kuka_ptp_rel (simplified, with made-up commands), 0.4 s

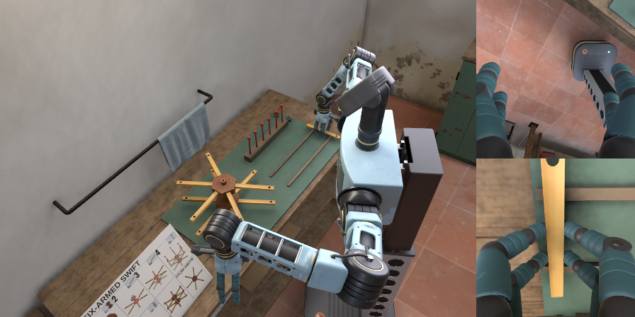R joints 37 102 -101 88 115 -29 -92, 171 -613 36, 0 0 -100, 49 87 0, 13, tips 19 -15 130, 19 14 130, -19 15 130, -19 -14 130. L joints 1 121 14 98 -57 99 -76, 390 418 482, 0 0 -100, 0 -100 0, 112, tips 19 66 131, 19 -66 131, -19 -66 131, -19 66 131. Torso joints 787. Base. Camera 199 839 1404, 20 -65 -73, -98 -17 -11

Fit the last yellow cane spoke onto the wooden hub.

R: PTP_REL {A1 -1.23, A2 7.77, A3 8.62, A4 11.13, A5 -8.95, A6 -5.94, A7 6.38}
R: GRIP(0.0)
R: SET_thumb({thumb_x 0.0, thumb_y 7.8, thumb_z -4.2})
R: SET_index({index_x 0.0, index_y -11.2, index_z -9.2})
R: SET_middle({middle_x 0.0, middle_y -10.9, middle_z -8.3})
R: SET_ring({ring_x 0.0, ring_y 11.1, ring_z -9.1})
L: PTP_REL {A1 -0.10, A2 0.05, A3 0.04, A4 -0.06, A5 0.02, A6 -0.03, A7 -0.03}
